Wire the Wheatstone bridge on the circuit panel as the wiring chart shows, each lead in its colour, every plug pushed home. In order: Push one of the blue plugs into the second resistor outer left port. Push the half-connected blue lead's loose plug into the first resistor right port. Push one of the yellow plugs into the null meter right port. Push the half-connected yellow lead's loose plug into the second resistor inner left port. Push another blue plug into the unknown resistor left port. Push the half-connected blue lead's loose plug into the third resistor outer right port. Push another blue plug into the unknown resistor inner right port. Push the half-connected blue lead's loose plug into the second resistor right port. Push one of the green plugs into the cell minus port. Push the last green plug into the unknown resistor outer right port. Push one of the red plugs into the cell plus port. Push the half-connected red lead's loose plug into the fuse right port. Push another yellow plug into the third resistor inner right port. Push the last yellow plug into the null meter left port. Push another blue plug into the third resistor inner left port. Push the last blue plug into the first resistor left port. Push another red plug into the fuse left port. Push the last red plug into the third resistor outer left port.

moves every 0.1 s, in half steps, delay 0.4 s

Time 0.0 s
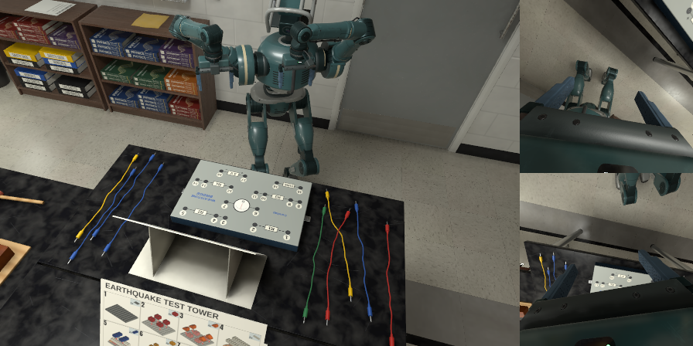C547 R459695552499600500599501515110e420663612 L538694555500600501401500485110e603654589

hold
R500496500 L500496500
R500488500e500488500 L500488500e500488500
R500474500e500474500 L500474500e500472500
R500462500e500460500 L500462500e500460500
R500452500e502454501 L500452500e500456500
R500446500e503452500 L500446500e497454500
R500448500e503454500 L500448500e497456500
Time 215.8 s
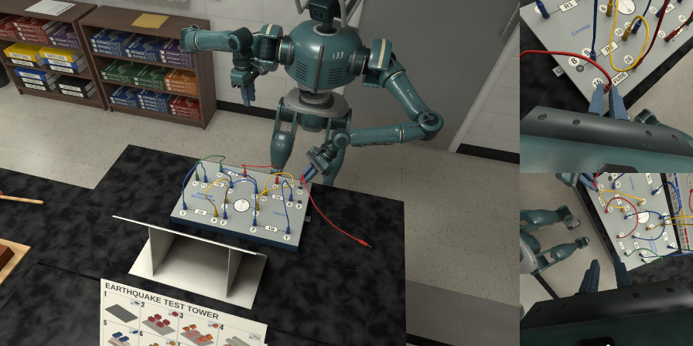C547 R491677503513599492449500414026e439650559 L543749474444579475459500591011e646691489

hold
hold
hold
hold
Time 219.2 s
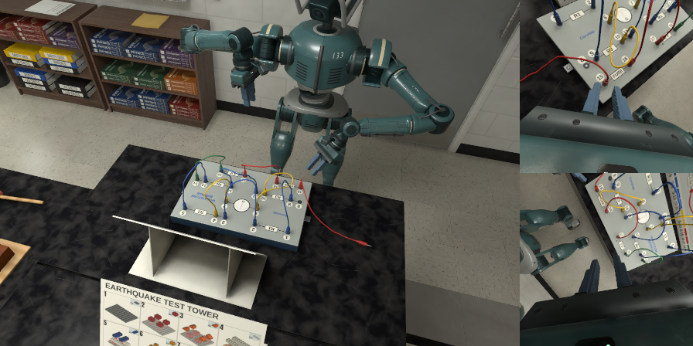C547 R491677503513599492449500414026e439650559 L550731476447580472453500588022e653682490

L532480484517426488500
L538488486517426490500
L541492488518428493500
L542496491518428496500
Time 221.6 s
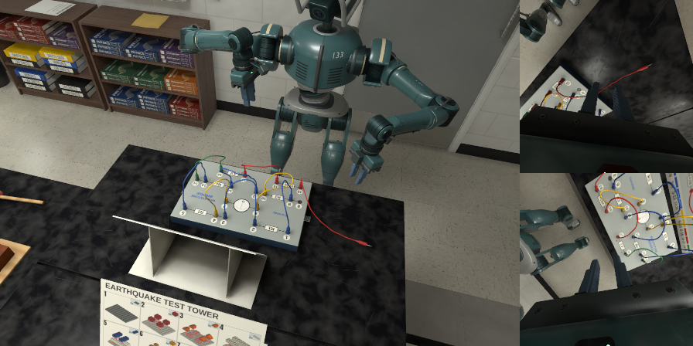C547 R491677503513599492449500414026e439650559 L582719448486599492548500412026e653676489

L492520464484426511500e485514494
L493526465482428507500e476514489
L494526468482428504500e468512486
L496530472483428502500
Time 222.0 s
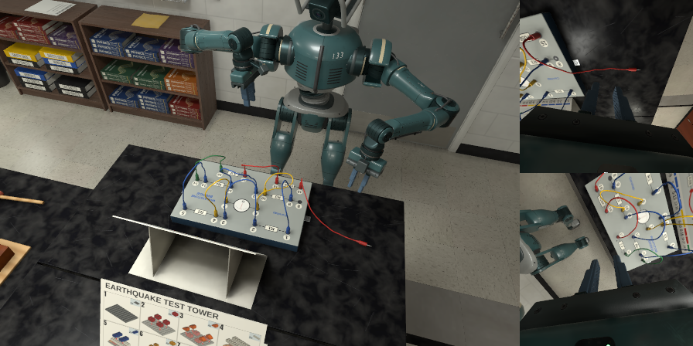C547 R491677503513599492449500414026e439650559 L580721440485596475586500449026e653677490

L498532473482426501500
L498536476481426498500
L500536477482426494500
L500538480483426492500
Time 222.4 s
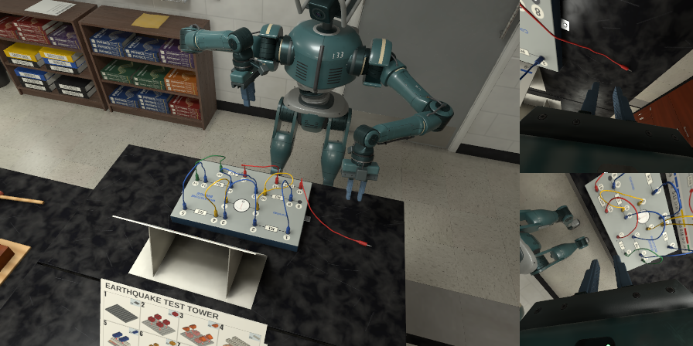C547 R491677503513599492449500414026e439650559 L579727433500591458600500499026e647680487

L502540481484426491500
L504548481486428489500
L507560480488432489500
L513572480492454491500
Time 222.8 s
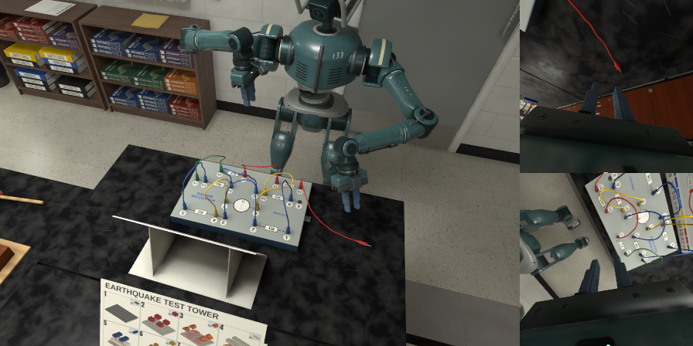C547 R491677503513599492449500414026e439650559 L579735428527584454586500551026e632685483

L516576482496476495500
L511552488
L504520495500498500500
hold
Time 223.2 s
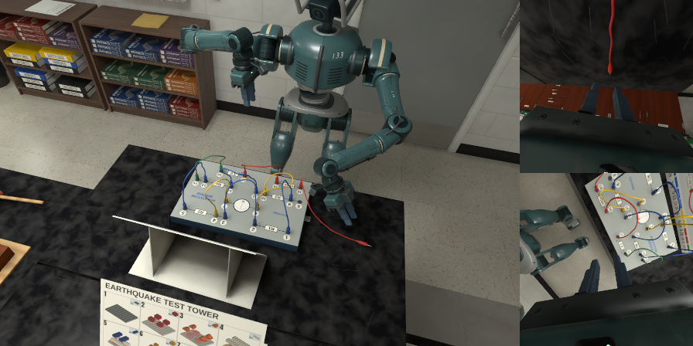C547 R491677503513599492449500414026e439650559 L581747424553578466555500584026e613692484

hold
L523522490496494495500
L546542479493486490500
L551550475492484487500
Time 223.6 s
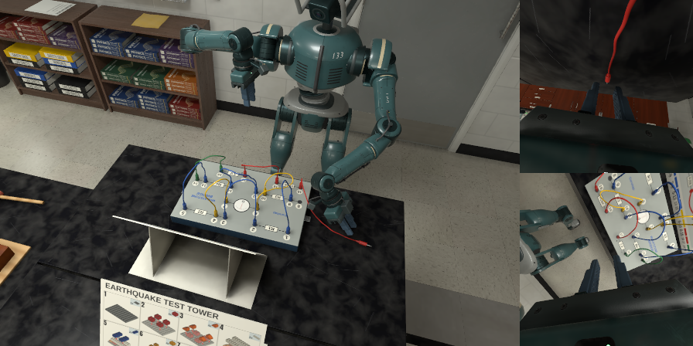C547 R491677503513599492449500414026e439650559 L582753422555577468551500586026e610695485

L540540480494488488500
L527532488
L515522494
L507514498
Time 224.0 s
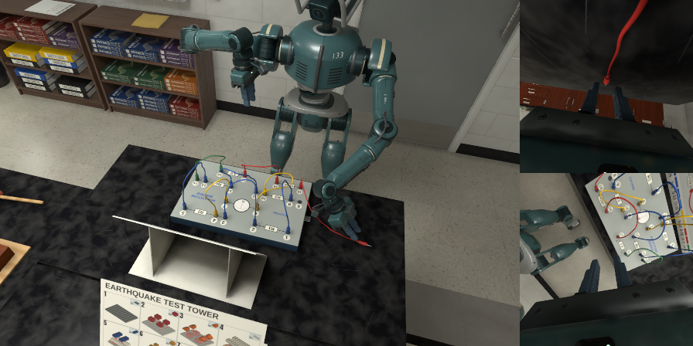C547 R491677503513599492449500414026e439650559 L590760419562572469544500590026e606698486

hold
hold
hold
hold
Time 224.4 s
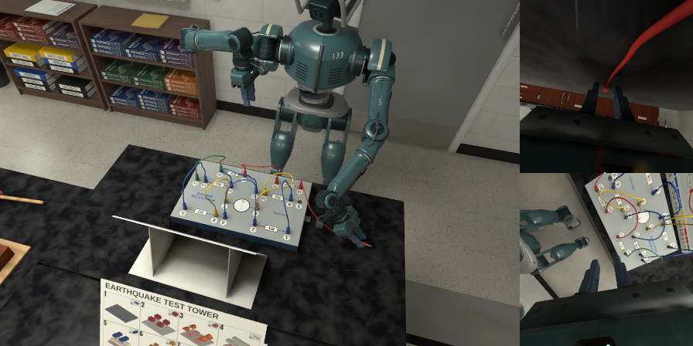C547 R491677503513599492449500414026e439650559 L594766418565570470542500591026e602700488

L498500499
L497502498
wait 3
L500504500
L500506500499500502474
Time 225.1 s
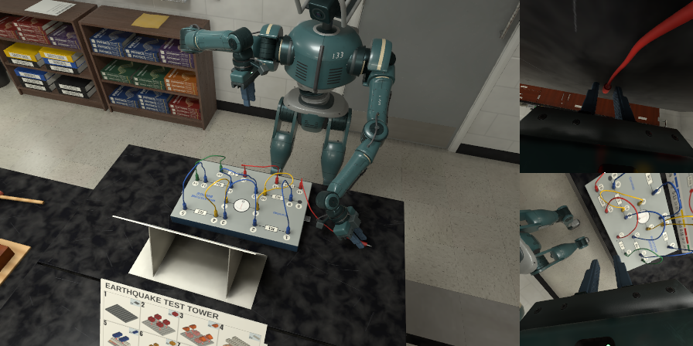C547 R491677503513599492449500414026e439650559 L594766417565570470542500591026e601700488

hold
hold
hold
L500506497500500500500
hold
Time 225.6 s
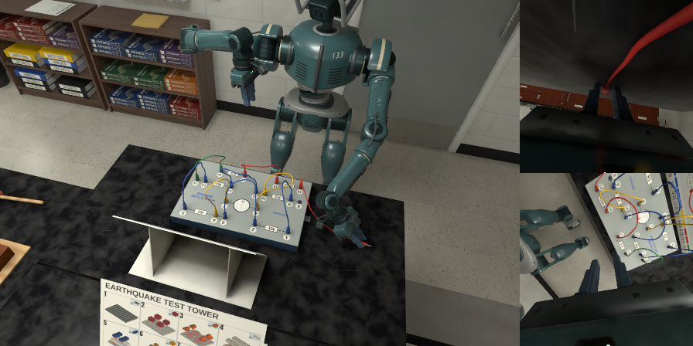C547 R491677503513599492449500414026e439650559 L594766418565569470542500591013e601701488

hold
L498478499
L492450504502500504500
L476436519507498518500
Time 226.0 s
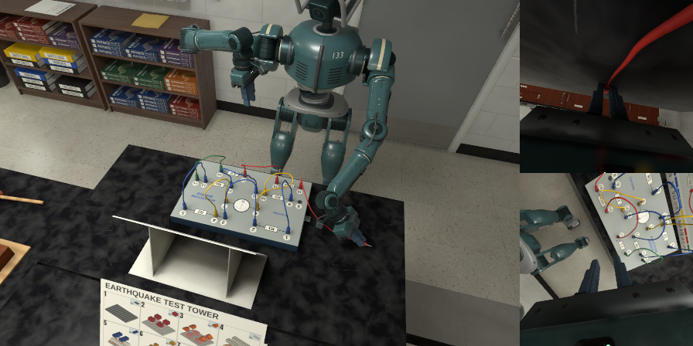C547 R491677503513599492449500414026e439650559 L594766418566569470541500591011e601701489

L454442535515498534500
L441456546523498547500
L434470548528498556500
L432478551530496560500
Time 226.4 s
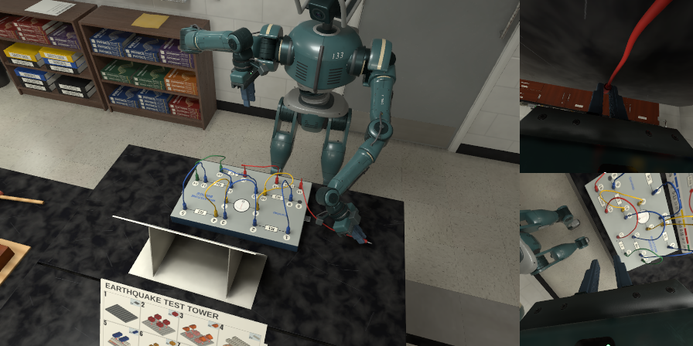C547 R491677503513599492449500414026e439650559 L591758419562573471542500591011e608696486

L432478551529496562500
L432478551526498562500
L433478550526498562500
L432482551527496560500
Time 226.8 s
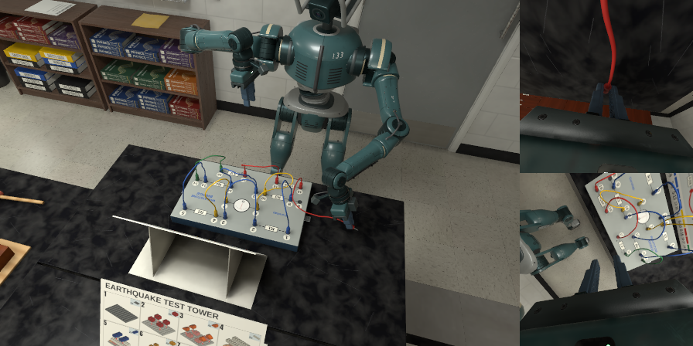C547 R491677503513599492449500414026e439650559 L578750429530595487540500592011e618694484

L430482550527496560500
L429480552526498562500
L430478550525498564500
L433482550524498558500
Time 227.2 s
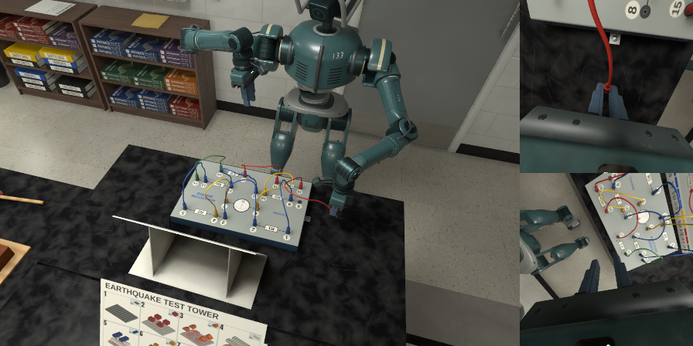C547 R491677503513599492449500414026e439650559 L563746439487599505538500593011e626698486

L437488548520498550500
L446504539513498532500
L461522529505500516500
L479532514501500506500
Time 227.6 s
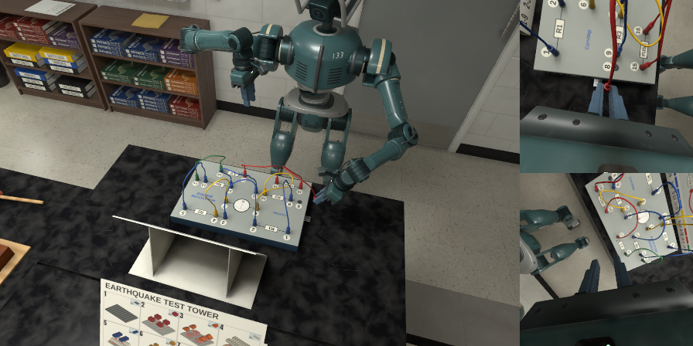C547 R491677503513599492449500414026e439650559 L549742450446582521536500593011e630708491

L491532506
L497520500
hold
hold
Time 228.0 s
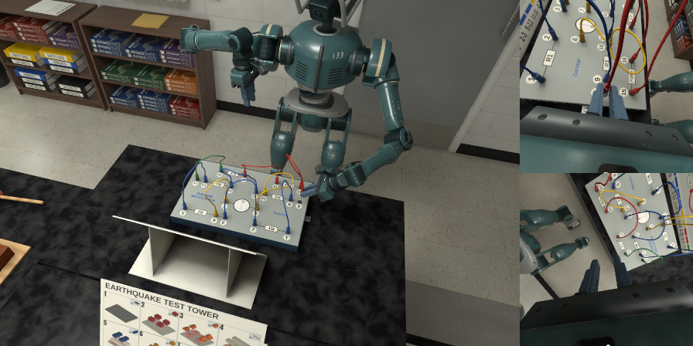C547 R491677503513599492449500414026e439650559 L540745456434571525536500593011e629714495

hold
hold
hold
L502500501
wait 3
L502506501
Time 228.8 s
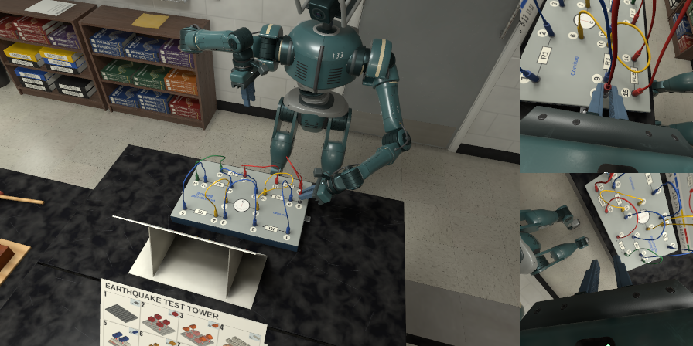C547 R491677503513599492449500414026e439650559 L540748456434571525536500593011e628715495

L502512504
L502514504
L500510503
L500510500
L500510500
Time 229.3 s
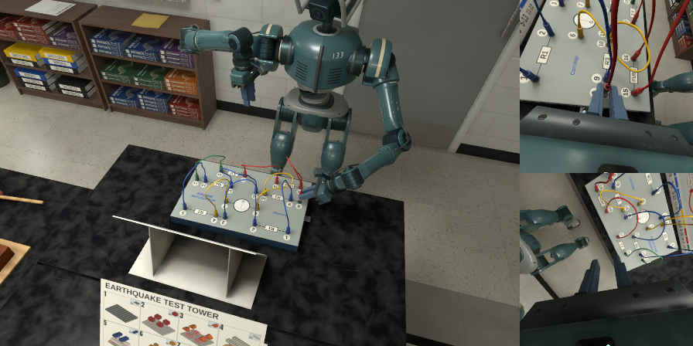C547 R491677503513599492449500414026e439650559 L540748456434571525536500593011e629716495

hold
hold
hold
hold
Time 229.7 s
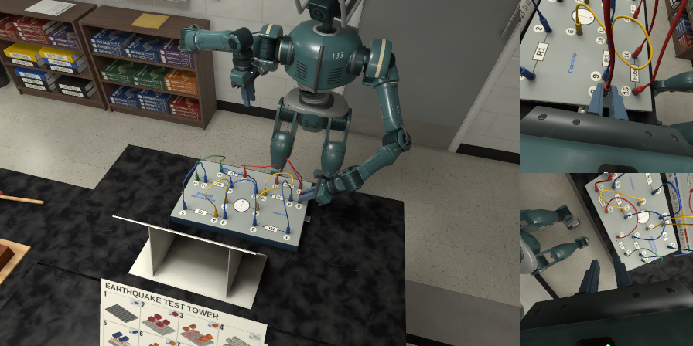C547 R491677503513599492449500414026e439650559 L540751457434571525536500593011e629716496

L500510500
L500520500
L500526500
L500528500
L500524500
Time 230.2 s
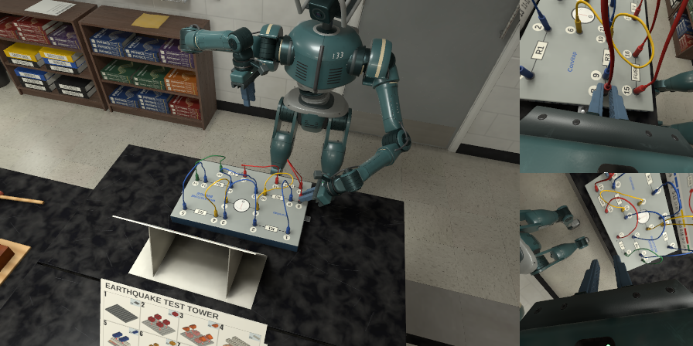C547 R491677503513599492449500414026e439650559 L540751457434571525536500593011e629717496

L498524499
hold
L500516500
hold
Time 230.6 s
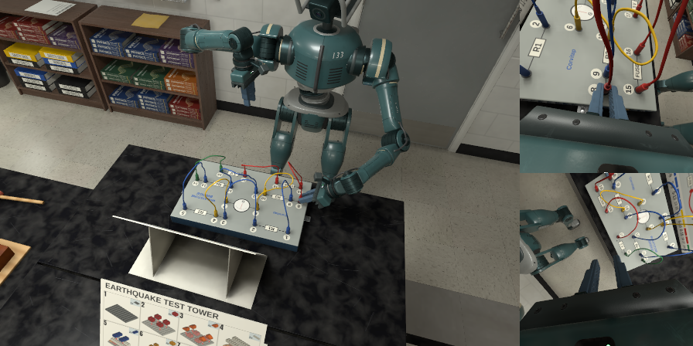C547 R491677503513599492449500414026e439650559 L540754457433570525536501593011e628717497

hold
L500506500
L500498500
L500496500
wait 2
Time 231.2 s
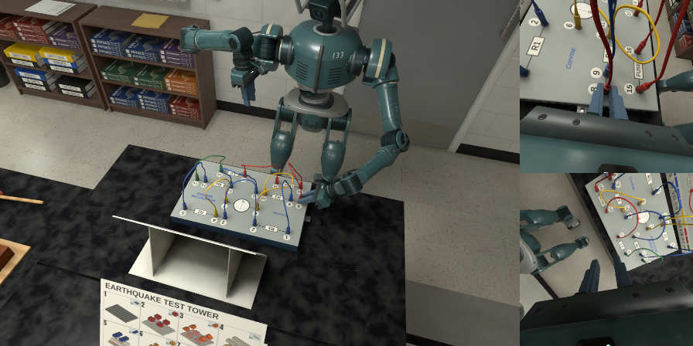C547 R491677503513599492449500414026e439650559 L540754457433570525536500593011e628718497

L500496500500500500510
hold
hold
hold
R500500500500500500540 L512492497
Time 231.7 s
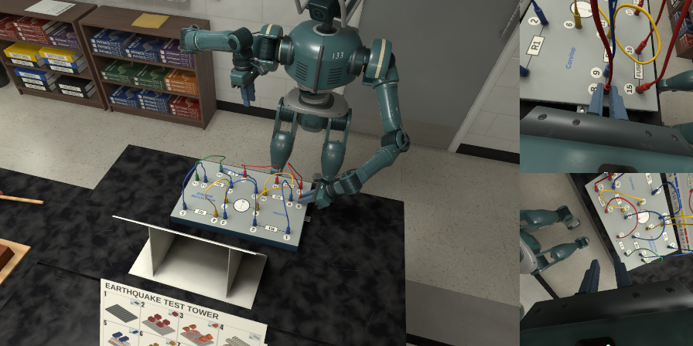C547 R491677503513599492449500414026e439650559 L540754457434571525536500593011e628717497

R500500500500500500540 L533472489
R500500500500500500540 L561456488500500497500
R500500500500500500537 L588452493497500490500
L606456499495500484500
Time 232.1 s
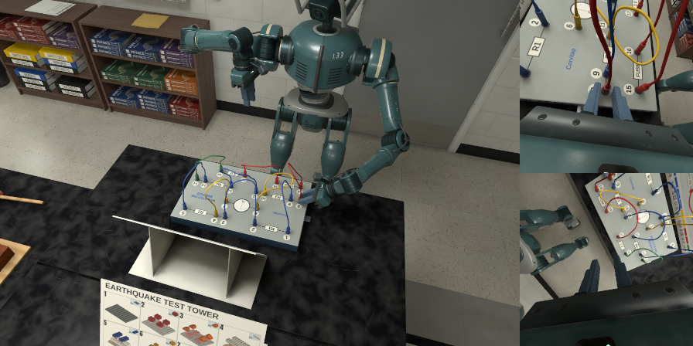C547 R491677503513599492449500414027e439650559 L540754457434571525536500593021e629717496

L618464506491500476500
L622472511489502472500
L624476515488502469500
L624476515489500467500
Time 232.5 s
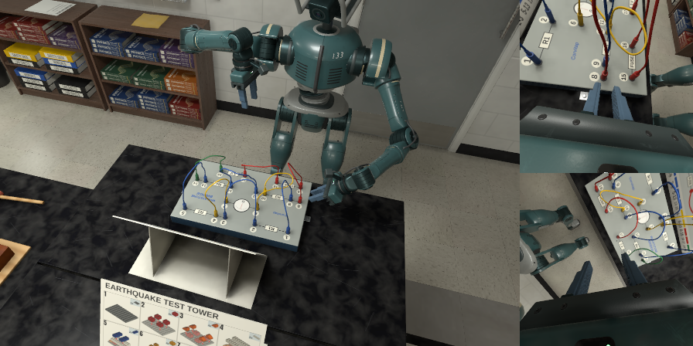C547 R491677503513599492449500414063e439650559 L555745455437574523535500594021e642712497

L625476516489500467500
L625478516488500469500
L626478514488500469500
L625478513490500470500
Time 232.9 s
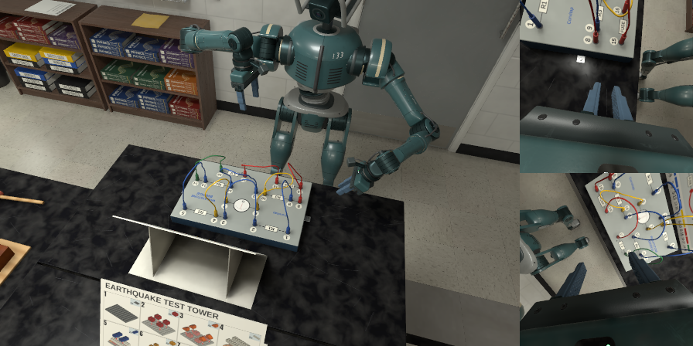C547 R491677503513599492449500414077e439650559 L580738457454587517536501593021e659703501

L623476512488502469500
L626476514489500467540
L626476514489500467540
L624476515488500469540
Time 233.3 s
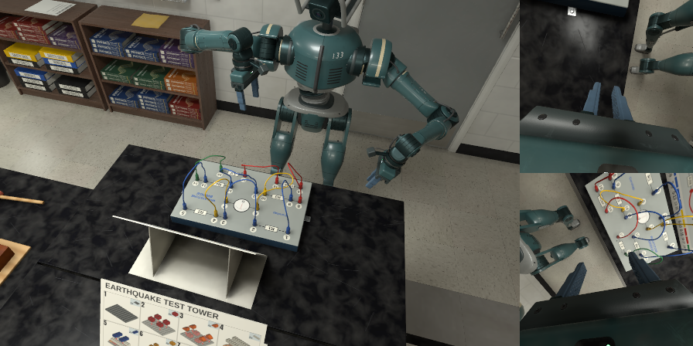C547 R491677503513599492449500414077e439650559 L607733461475596509535501594021e674694509

L622476514490500470540
L615478513492500474534
L600480512495500484500
L571486508497500490500
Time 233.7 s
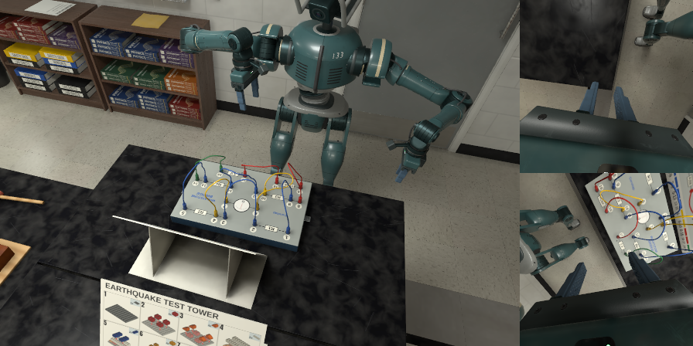C547 R491677503513599492449500414077e439650559 L633728464497600500535501594038e685683520

L533494502
hold
hold
hold
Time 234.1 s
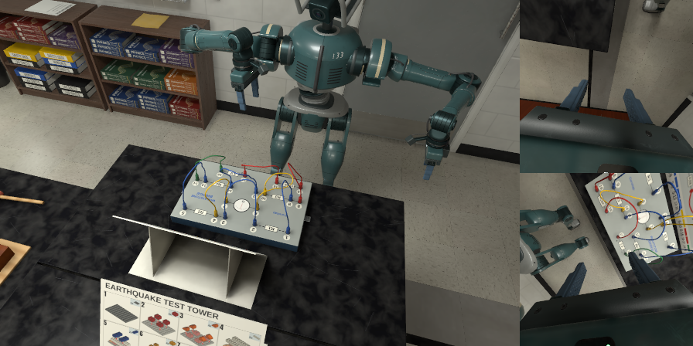C547 R491677503513599492449500414077e439650559 L656723467513599495536500593074e691673532

hold
hold
L500500500
hold
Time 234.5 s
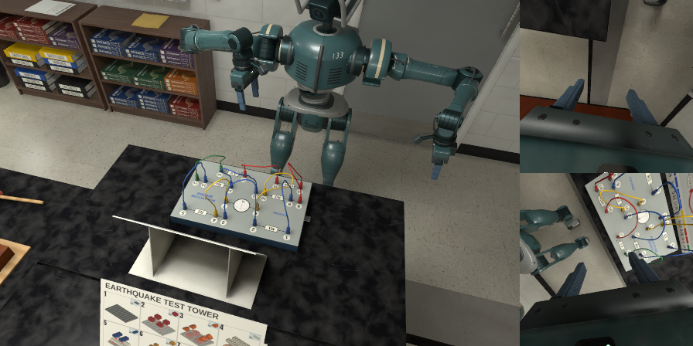C547 R491677503513599492449500414077e439650559 L658723467514599495536500593077e691673532

hold
hold
hold
hold
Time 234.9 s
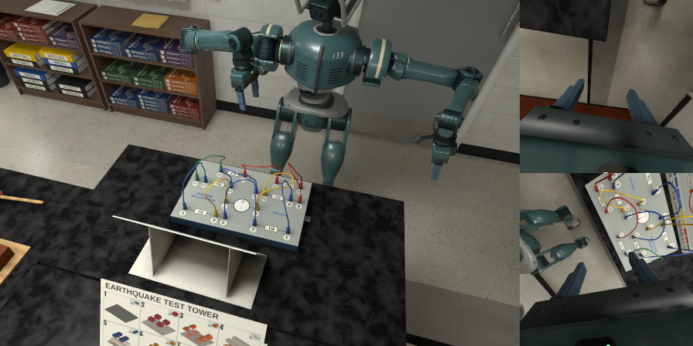C547 R491677503513599492449500414077e439650559 L658723467514599495536500593077e691673532

hold
hold
hold
hold
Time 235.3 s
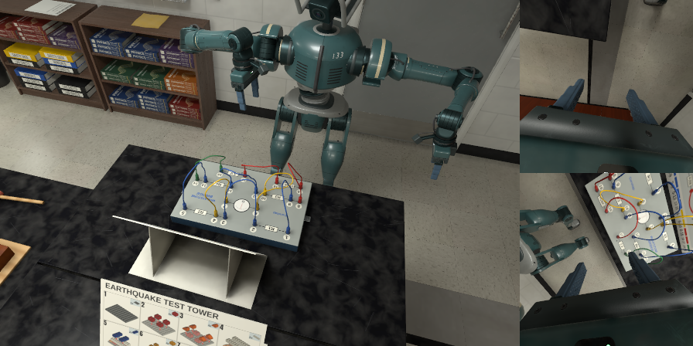C547 R491677503513599492449500414077e439650559 L658723467514599495536500593077e691673532

done
